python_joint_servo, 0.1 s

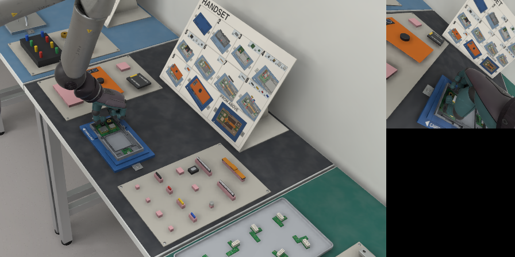R joints 12 77 21 113 17 -48 -30, 468 75 25, -1 0 -100, 100 0 -1, 10, tips 17 28 106, 18 62 108, 7 43 72, -10 41 64, -21 39 57. Torso joints 865. Base. Camera -64 -952 979, 48 59 -64, 81 -58 7
arm.servo_j([0.204, 1.352, 0.374, 1.967, 0.299, -0.839, -0.515])
arm.gripper.move(0.010)
arm.move_thumb(0.017, 0.028, 0.106)
arm.move_index(0.018, 0.062, 0.108)
arm.move_middle(0.007, 0.043, 0.072)
arm.move_ring(-0.010, 0.041, 0.064)
arm.move_little(-0.021, 0.039, 0.057)
torso.move(0.865)
base.move(0.000, 0.000, 0.000)

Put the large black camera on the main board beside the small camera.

arm.servo_j([0.204, 1.284, 0.384, 2.011, 0.330, -0.822, -0.521])
arm.gripper.move(0.011)
arm.move_thumb(0.017, 0.027, 0.106)
arm.move_index(0.018, 0.064, 0.108)
